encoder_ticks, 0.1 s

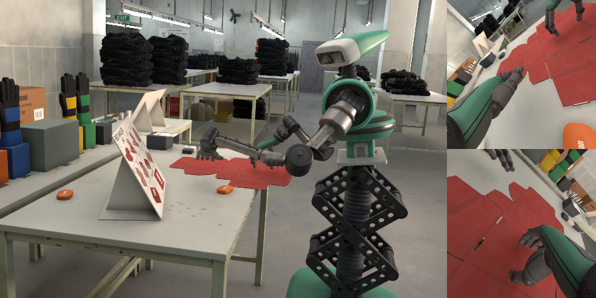R joints 25 15 -54 126 -8 -101 50, 387 11 816, 1 0 -100, 100 6 1, 60, tips 15 9 124, 21 84 126, 4 85 125, -12 85 122, -28 87 109. L joints 40 38 -13 77 83 -84 -66, 557 269 824, 6 -16 -99, -32 93 -17, 30, tips 59 -102 75, 26 -140 102, 4 -153 103, -17 -143 99, -39 -120 89. Torso joints 217. Base. Camera 72 1936 1305, 25 -95 -21, -96 -26 5
2335,2214,1438,3486,1961,903,2615,60,15,9,124,21,84,126,4,85,125,-12,85,122,-28,87,109,2507,2479,1899,2923,2998,1088,1293,30,59,-102,75,26,-140,102,4,-153,103,-17,-143,99,-39,-120,89,217,0,0,2048

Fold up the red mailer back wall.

2326,2210,1437,3476,1962,903,2621,60,15,9,124,21,85,126,4,85,125,-12,86,122,-27,87,109,2495,2465,1902,2898,3007,1100,1252,29,56,-103,75,26,-143,98,4,-154,102,-18,-145,98,-40,-122,86,217,0,0,2048
